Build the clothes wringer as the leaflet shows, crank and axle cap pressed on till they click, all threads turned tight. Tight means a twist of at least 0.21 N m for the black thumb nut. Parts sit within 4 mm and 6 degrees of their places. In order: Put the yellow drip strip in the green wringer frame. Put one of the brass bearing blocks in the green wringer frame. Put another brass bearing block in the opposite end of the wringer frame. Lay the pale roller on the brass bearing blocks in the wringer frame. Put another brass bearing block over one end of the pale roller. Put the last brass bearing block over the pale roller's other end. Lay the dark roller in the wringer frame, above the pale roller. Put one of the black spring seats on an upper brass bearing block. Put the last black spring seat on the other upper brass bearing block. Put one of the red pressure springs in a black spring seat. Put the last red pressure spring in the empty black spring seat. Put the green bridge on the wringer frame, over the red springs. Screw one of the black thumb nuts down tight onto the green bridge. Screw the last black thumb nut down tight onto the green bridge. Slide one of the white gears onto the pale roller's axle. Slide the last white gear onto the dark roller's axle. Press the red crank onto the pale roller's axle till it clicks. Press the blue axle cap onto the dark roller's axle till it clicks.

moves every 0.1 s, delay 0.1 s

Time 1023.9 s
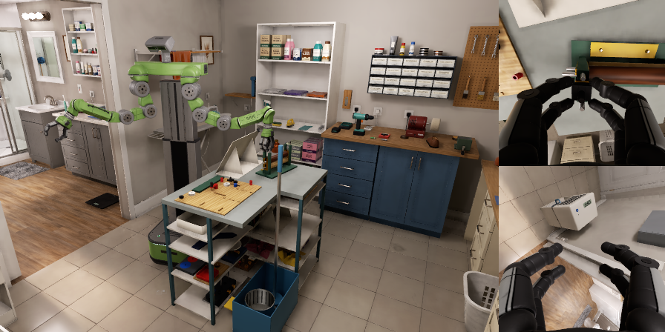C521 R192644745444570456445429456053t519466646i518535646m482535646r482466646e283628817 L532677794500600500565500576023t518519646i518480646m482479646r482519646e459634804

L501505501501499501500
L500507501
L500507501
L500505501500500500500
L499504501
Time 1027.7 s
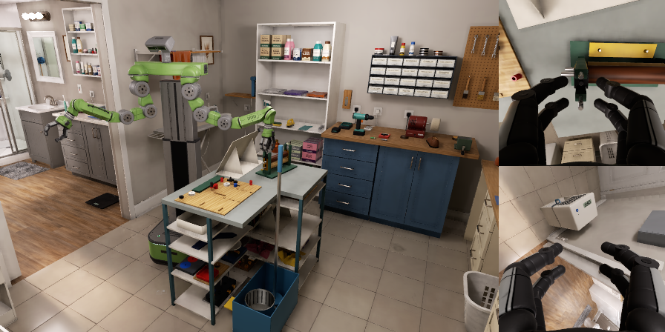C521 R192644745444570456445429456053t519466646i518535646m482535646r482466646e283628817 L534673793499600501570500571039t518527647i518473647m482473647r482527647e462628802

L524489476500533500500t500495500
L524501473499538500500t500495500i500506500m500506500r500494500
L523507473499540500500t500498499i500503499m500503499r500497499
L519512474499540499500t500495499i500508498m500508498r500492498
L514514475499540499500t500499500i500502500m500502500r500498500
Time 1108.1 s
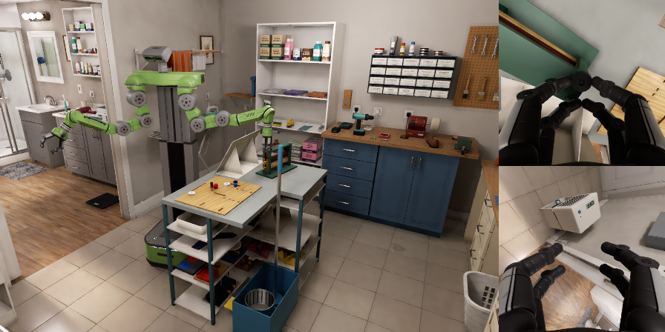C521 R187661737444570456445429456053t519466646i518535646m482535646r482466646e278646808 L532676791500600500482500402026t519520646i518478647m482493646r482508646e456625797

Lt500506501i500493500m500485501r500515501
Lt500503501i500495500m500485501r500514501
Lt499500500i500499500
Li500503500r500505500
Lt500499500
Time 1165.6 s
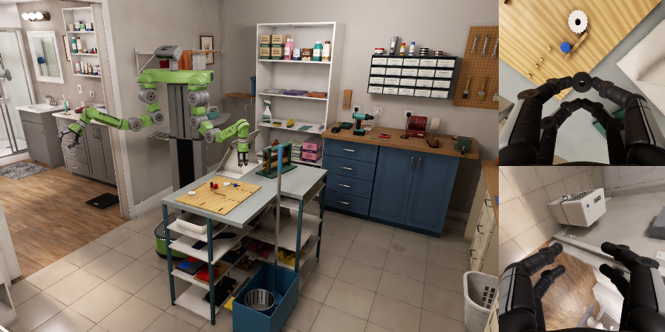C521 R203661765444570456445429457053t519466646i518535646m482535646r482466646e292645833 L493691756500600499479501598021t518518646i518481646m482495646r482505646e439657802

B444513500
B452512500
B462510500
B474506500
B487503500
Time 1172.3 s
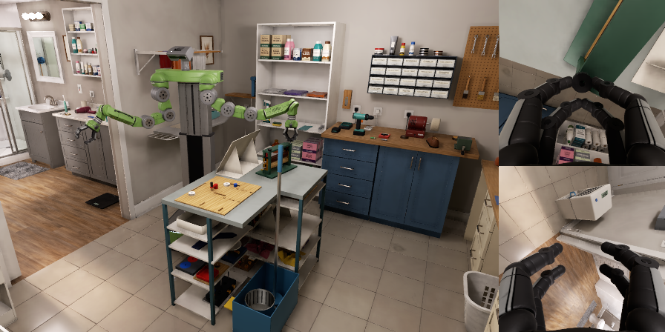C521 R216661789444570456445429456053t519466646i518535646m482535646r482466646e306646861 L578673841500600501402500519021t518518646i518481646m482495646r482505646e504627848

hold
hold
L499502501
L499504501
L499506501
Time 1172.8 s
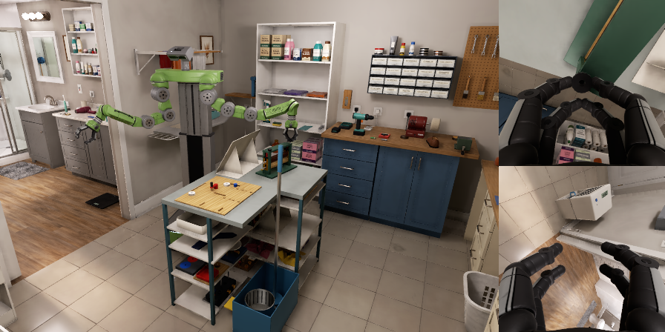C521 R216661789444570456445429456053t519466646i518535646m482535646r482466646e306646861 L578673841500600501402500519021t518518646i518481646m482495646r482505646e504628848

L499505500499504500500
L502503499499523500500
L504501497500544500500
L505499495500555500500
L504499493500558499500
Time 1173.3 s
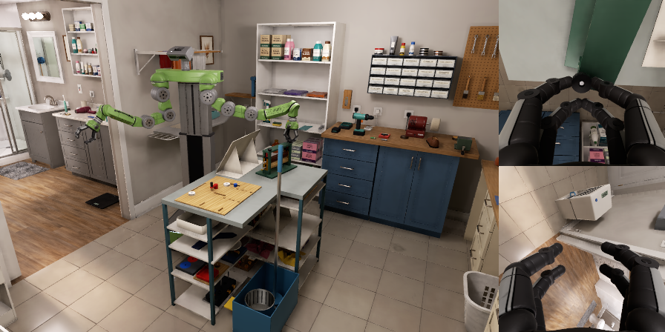C521 R216661789444570456445429456053t519466646i518535646m482535646r482466646e306646860 L580676841500600501417499556021t518518646i518481646m482495646r482505646e504627848

L503499492500558499500
L501499491500558500500
L500499491500558500500
L498499491499559500500
L496499491499559500500
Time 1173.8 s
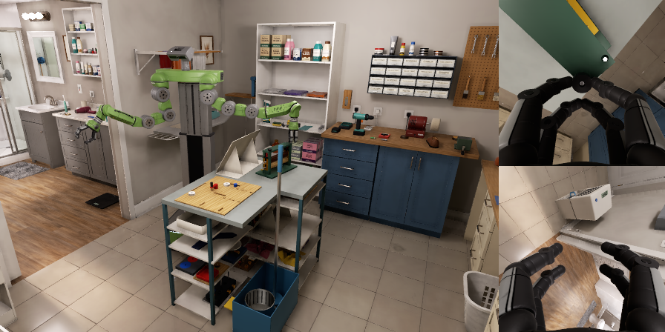C521 R216661789444570456445429456053t519466646i518535646m482535646r482466646e306646860 L582676837501600500514500599021t518518646i518481646m482495646r482505646e505621846

L494499491500558500500
L493499492500558500500
L492499494500558500500
L491499496499558500500i500520492
L490498497500558500500
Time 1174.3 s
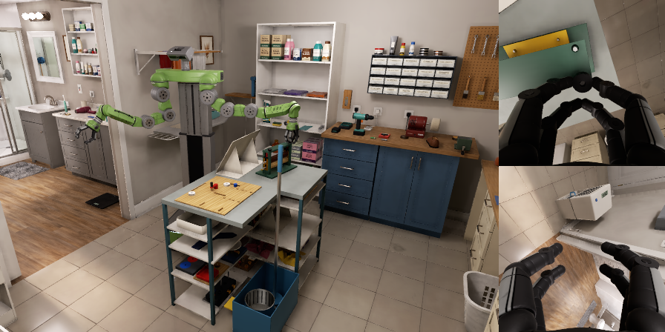C521 R216661789444570456445429456053t519466646i518535646m482535646r482466646e306646860 L580676833500600500588500548021t518519646i518482646m482495646r482505646e504620845

L490499499500557500500
L490499501500557500500
L490498502500557500500
L491499504500557500500e495502502
L492499505500558500500e496504503
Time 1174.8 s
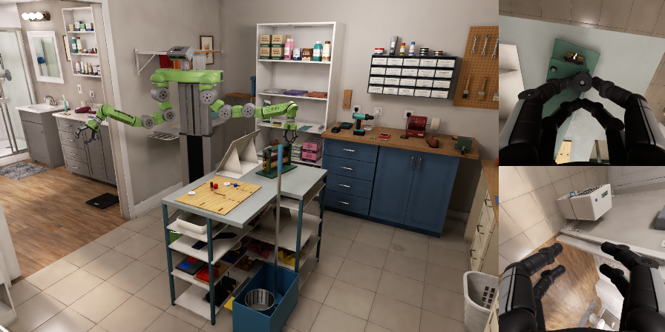C521 R216661789444570456445429456053t519466646i518535646m482535646r482466646e306646860 L575676834500600500581500442021t519519646i518481646m482495646r482505646e499620845

L494498507500558500500e497505503
L495498507500557500500
L497499508500557500500e498499504
L498499508500558500500e501497504
L500499508500554500500t500489496i500517494m500518491r500482491e502500504
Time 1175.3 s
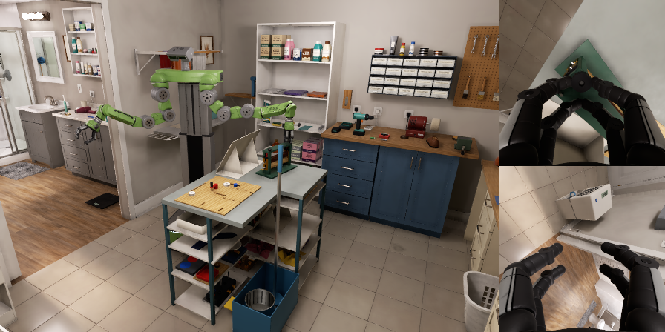C521 R216661789444570456445429456053t519466646i518535646m482535646r482466646e306646860 L573676838499600500492500400021t519518646i518480646m482495646r482505646e497621847

L500499505499535500500t500496499i500506499m500506498r500494498e502501502
L499499502499514500500t500501500i500499500m500499500r500501500
L499499500500503500500t500502500
L499499500t500502499i500499499m500499499r500501499
Lt500503500i500499500m500498500r500502500
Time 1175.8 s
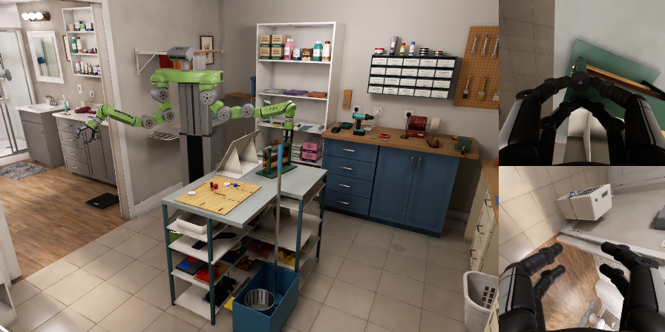C521 R216661789444570456445429456053t519466646i518535646m482535646r482466646e306647860 L573675839499600500462500408027t519520646i518477647m482493647r482507647e498621847

Lt500506501i500496500m500493500r500507500
Lt500507501i500493500m500486500r500514500
Lt500504501m500485500r500515500
Lt500501500i500498500
Lt500498500i500502500m500494500
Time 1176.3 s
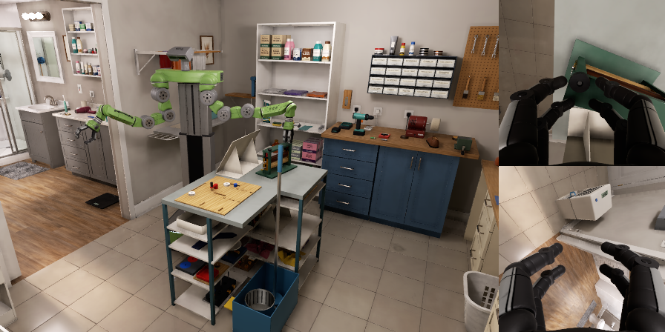C521 R216661789444570456445429456053t519466646i518535646m482535646r482466646e306647860 L573675838499600500462500408040t519526647i518470647m482478647r482522647e498621847

Li500504500
Li500504500
hold
hold
hold
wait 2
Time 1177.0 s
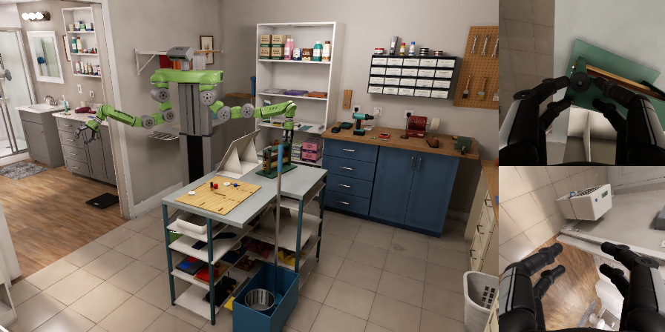C521 R216661789444570456445429456053t519466646i518535646m482535646r482466646e306647860 L573675839499600500462500408033t519524647i518475647m482476647r482524647e498621847

L498499501
hold
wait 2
L499498498500476500500
L499497495500451500500
L500497492500439499500
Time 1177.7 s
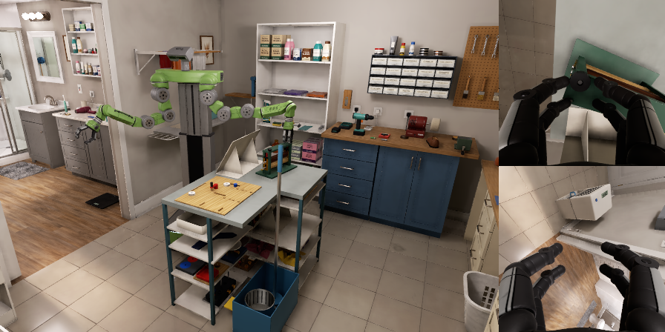C521 R216661789444570456445429456053t519466646i518535646m482535646r482466646e306647860 L573675838499600500483500401033t519524647i518475647m482476647r482524647e498623847

L501498492500439499500
L503499492500439500500
L504499494500439500500
L506499495500439500500
L507499497500439500500
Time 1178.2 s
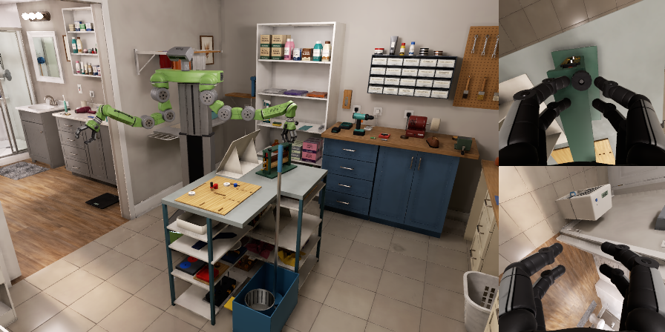C521 R216661789444570456445429456053t519466646i518535646m482535646r482466646e306647860 L575675834500600500579500439033t519524647i518475647m482476647r482524647e500626844

L508498499500439500500
L508499501500439500500
L508499502500439500500
L508499504500439499500
L507499506500439499500
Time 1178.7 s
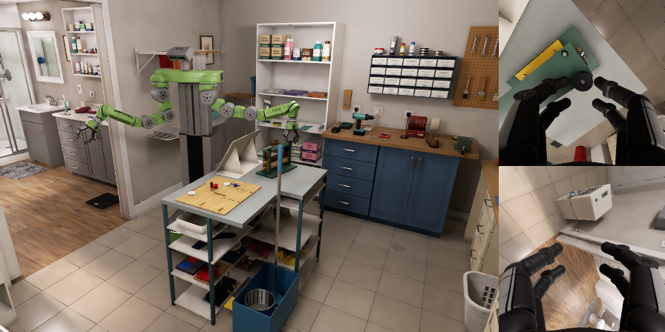C521 R216661789444570456445429456053t519466646i518535646m482535646r482466646e306647860 L579675833499600500591501542033t519524647i518475647m482476647r482524647e505625844

L505499508500439500500
L504499509500438500500
L502499510500439500500
L500499510500439500500
L498499510500439500500
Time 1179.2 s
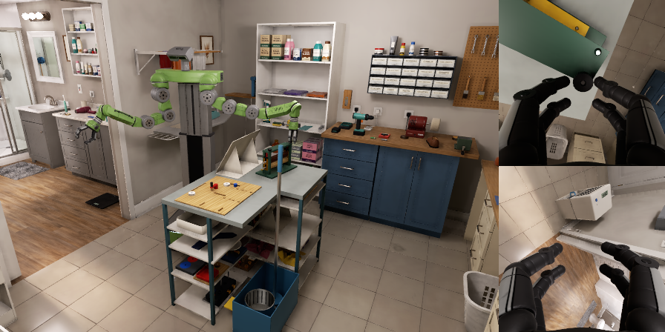C521 R216661789444570456445429456053t519466646i518535646m482535646r482466646e306647860 L582675837499600500505500600033t519524647i518475647m482476647r482524647e506624846

L496499510500439499500
L494499509500439500500
L492499508500439500500
L491499506500439500500
L490500504500439500500
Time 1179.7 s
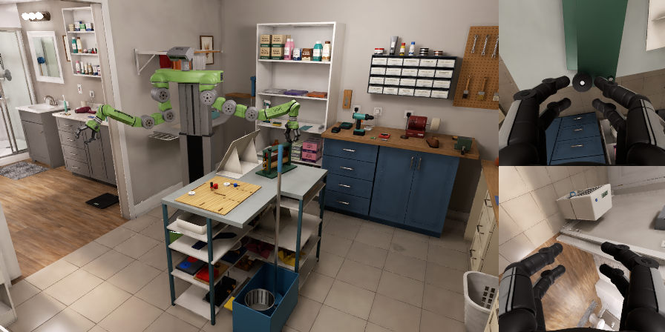C521 R216661789444570456445429456053t519466646i518535646m482535646r482466646e306647860 L580675841500600500419500559033t519524647i518475647m482476647r482524647e505628848

L490499502500439500500
L490499500500439500500
L491499499500443500500
L494499499500463500500
hold
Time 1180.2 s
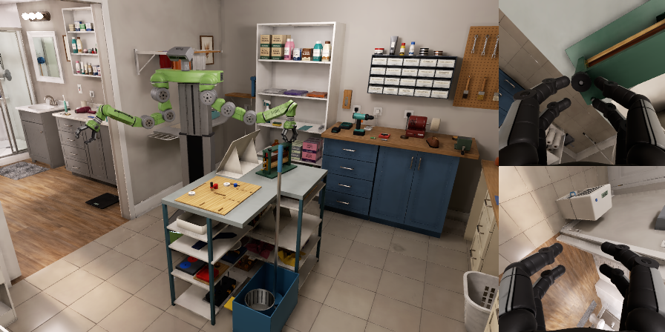C521 R216661789444570456445429456053t519466646i518535646m482535646r482466646e306647860 L575675841500600500413500451033t519524647i518475647m482476647r482524647e502635848

hold
hold
Lt500495500i500505500m500505500r500495500
hold
Lt500495500i500505500m500505500r500495500
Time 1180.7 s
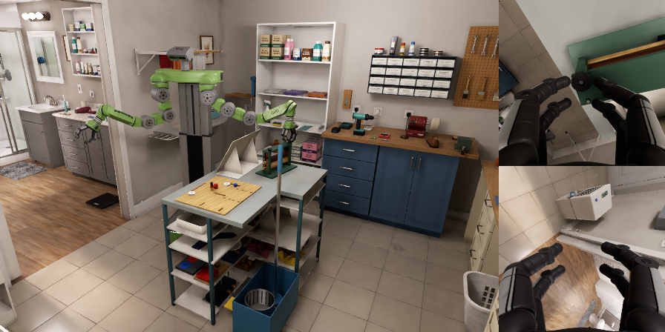C521 R216661789444570456445429456053t519466646i518535646m482535646r482466646e306647860 L575675841500600500416500446029t519522647i518477647m482478647r482522647e502635848

Lt500498499i500503499m500503499r500497499
Lt500493497i500512496m500510496r500490496
Lt500487495i500520492m500518493r500482493
Lt500485494i500523490m500519491r500481491
Lt500484494i500524490m500514494r500486494
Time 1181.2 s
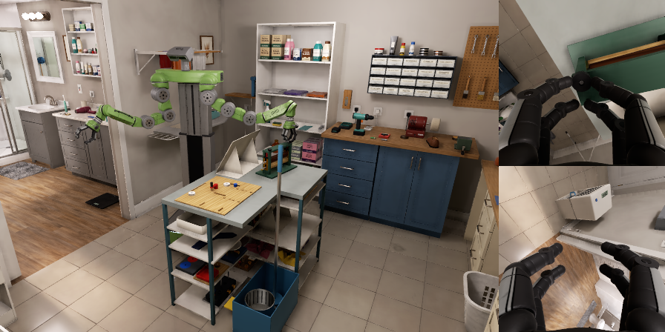C521 R216661789444570456445429456053t519466646i518535646m482535646r482466646e306647860 L575675841500600500415500447022t519518646i518480646m482492642r482508642e502635848

L501498501500513500500m500509497r500491497
L504498502500536500500i500523491m500508497r500492497
L507498503499554500500t500486495i500522492m500507497r500493497
L508499501499560500500t500488496i500519493m500504498r500496498
L508499499500561500500t500490497i500516495m500501500r500499500
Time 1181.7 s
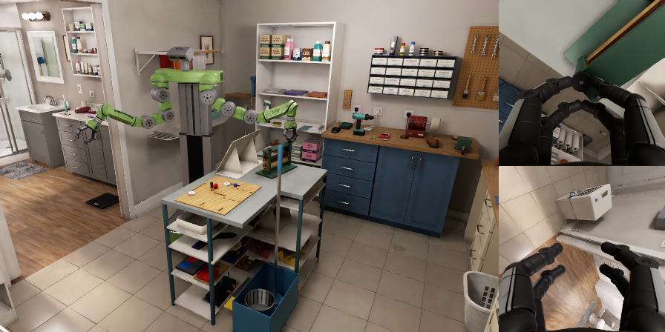C521 R216661789444570456445429456053t519466646i518535646m482535646r482466646e306647860 L578675842500600500400500508022t519518646i518480646m482494642r482506642e504631849

L508498497500561500500t500492497i500512496m500498501r500502501
L507499495500561500500t500494498i500509498m500496502r500504502
L505499493499561499500t500495498i500507498m500495502r500505502
L503499492499561499500t500496499i500506499m500494502r500506502
L502499492500561500500i500505499
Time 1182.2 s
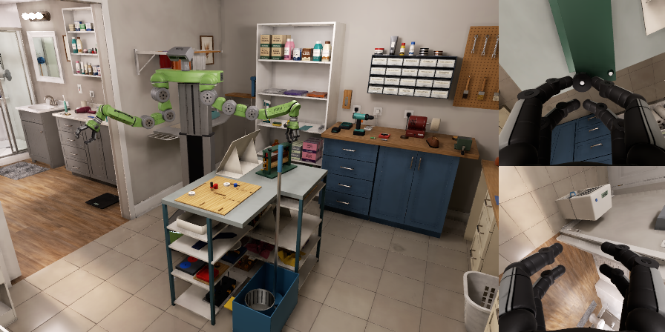C521 R216661789444570456445429456053t519466646i518535646m482535646r482466646e306647860 L582675839500600500461500592023t519520647i518480646m482489644r482511644e506625847

L500499491500561500500t499493498i500508498m500501500r500499500
L498499491500561500500t499490497i500511496m500505498r500495498
L496500492500561500500i500511496m500506498r500494498
L495499492500561500500t500491497i500509497m500503499r500497499
L493499493499561500500t500493498i500507498m500498501r500502501e494507497
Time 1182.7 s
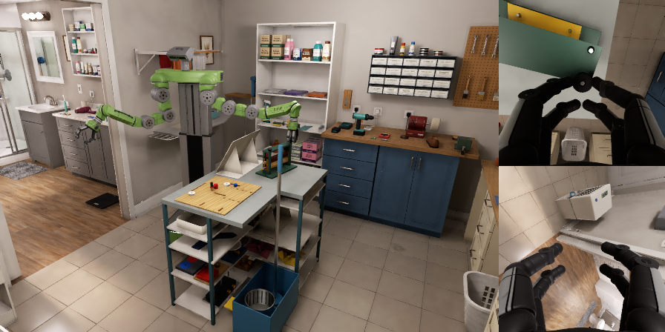C521 R216661789444570456445429456053t519466646i518535646m482535646r482466646e306647860 L581675835500600500564500577023t518520647i518481646m482492643r482508643e506623845

L492499495499561500500t500494498i500505499m500495502r500505502e494510498
Re500501500 L490499496500561500500t500495499i500504499m500494502r500506502e493509499
L489499498500561500500t500496499i500503499m500495501r500505501
L489500500500561500500m500496501r500504501
L489500502499561500500t499497499i500502499
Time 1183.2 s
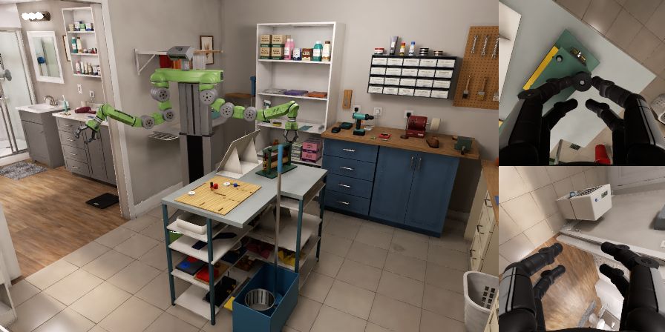C521 R216661789444570456445429456053t519466646i518535646m482535646r482466646e306647860 L577675833500600500599500490024t519520647i518480647m482486645r482514645e503626844

L490499504500561500500t499495498i500505499m500501500r500499500
L491499507500561500500t499492497i500509497m500505498r500495498
L493500509500561500500t500491497i500512496m500508497r500493497
L495500510500561501500r500494498
L497499511500561500500
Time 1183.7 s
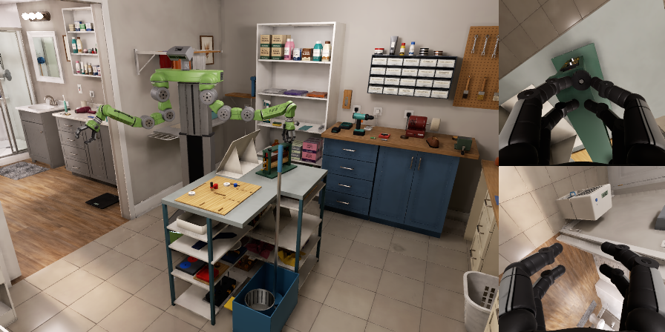C521 R216661789444570456445429456053t519466646i518535646m482535646r482466646e306647860 L573675835500600500537500407022t518518646i518480647m482490643r482510643e498627845

L500499511500561500500t500493498i500510497m500499501r500500501
L501499508500548500500t500497499i500505499m500499501
L500499504500525500500t500499500i500500501m500499500r500501500
Lt500501500i500499500m500499500r500501500
L500500501500501500500t500502500i500499500m500498500r500502500
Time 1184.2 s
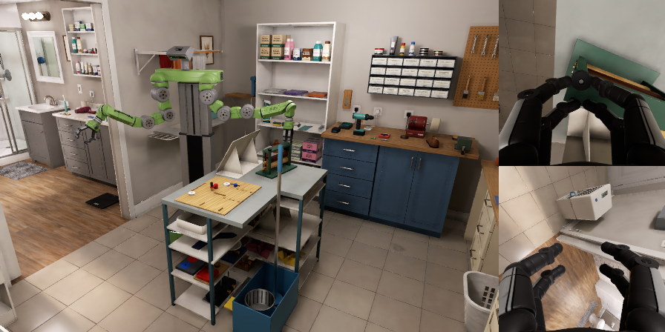C521 R216661789444570456445429456053t519466646i518535646m482535646r482466646e306647860 L573675839500600500462500407025t519519647i518478647m482491643r482509644e497623847

Lt500502500i500498499m500497500r500503500
L499499501t500503500i500498500m500496500r500504500
Lt500504499i500496499m500491501r500509501
Lt500503500i500498500m500489502r500510502
Lm500491503r500509502
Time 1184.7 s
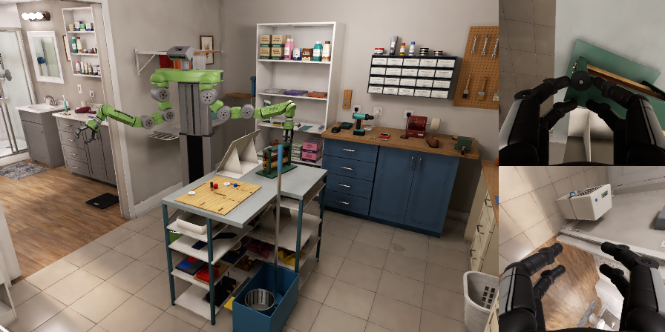C521 R216661789444570456445429456053t519466646i518535646m482535646r482466646e306647860 L573675839500600500462500407033t519524646i518475647m482483644r482518645e498623847

Li500501500m500494502r500506502
Li500501500
Lm500498501r500502501
Lm500498500
Lr500501500
hold
L499499499500487500500
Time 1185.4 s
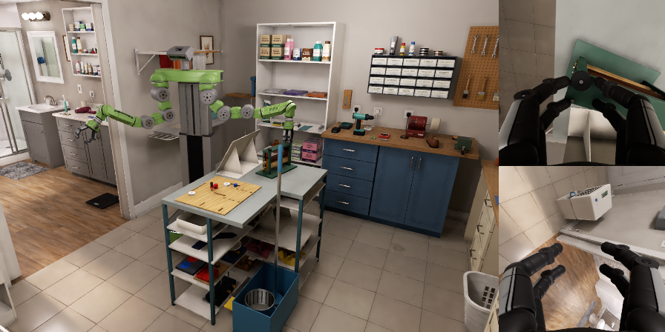C521 R216661789444570456445429456053t519466646i518535646m482535646r482466646e306647860 L573675839500600500462500407033t519524647i518476647m482476646r482524647e498623847

L498499495500464500500
Re500497501 L498499492500446500500
L500499491500440500500
L502499492500439500500
L504499493500439499500
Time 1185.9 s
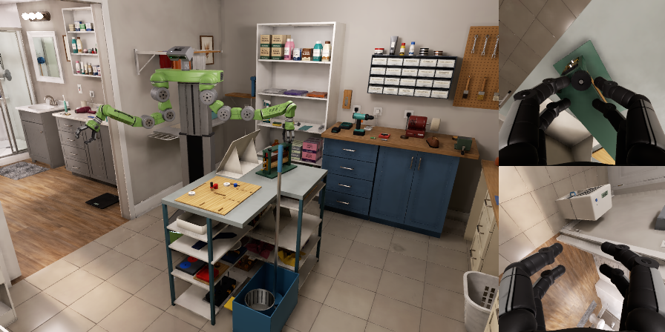C521 R216661789444570456445429456053t519466646i518535646m482535646r482466646e306646861 L574675835499600500546500411033t519524647i518476647m482475646r482524647e499626845

L505499495500439499500
L506499496500439500500
L507499497499439500500
L509499499500439500500
L509499502500439500500
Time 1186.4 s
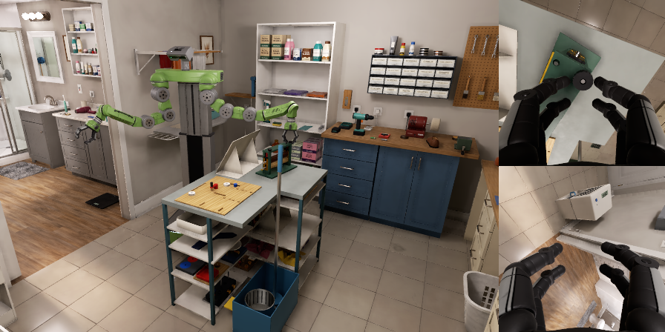C521 R216661789444570456445429456053t519466646i518535646m482535646r482466646e306646861 L577675833500600500600500500033t519524647i518476647m482475646r482524647e503627844

L508498504500439500500
L507499505500439499500
L506498507500439499500
L504499509500438500500
L503499510500439500500
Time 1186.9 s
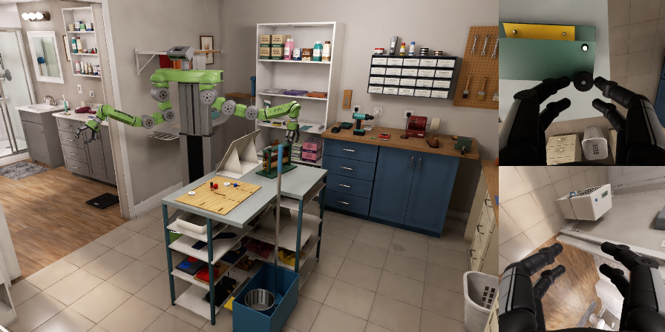C521 R216661789444570456445429456053t519466646i518535646m482535646r482466646e306646860 L581675835500600500546500589033t519524647i518476647m482475646r482524647e506624845

L501499510500439500500
L499499510500439500500
L497499510500439500500
L495499509500439500500
L493499508500439500500
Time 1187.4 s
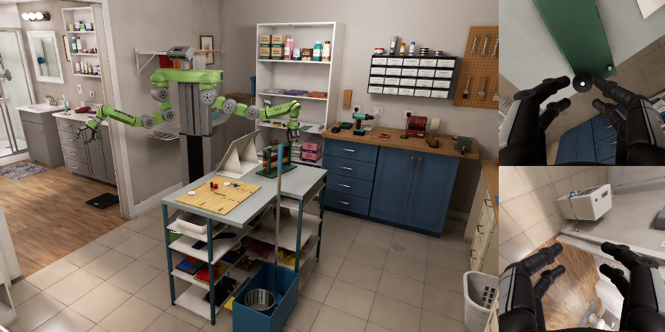C521 R216661789444570456445429456053t519466646i518535646m482535646r482466646e306646860 L581675839500600500452500588033t519524647i518476647m482475646r482524647e506625847

L492499507500439500500
L491499505500439500500
L490500503500439500500
L490499501500439500500
L490499499500439500500
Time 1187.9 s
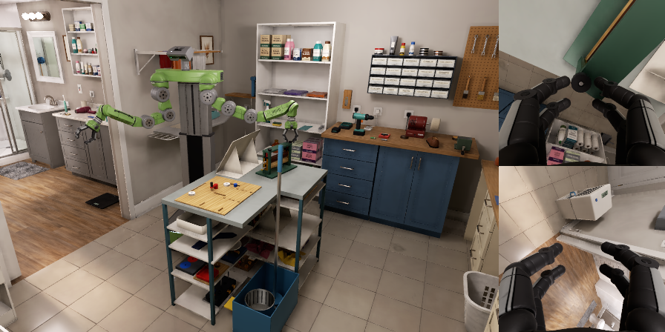C521 R216661789444570456445429456053t519466646i518535646m482535646r482466646e306646861 L577675842500600500401500487033t519524647i518476647m482475646r482524647e503633848

L492499498500452500500
L495500499500475500500
L498500501
hold
hold
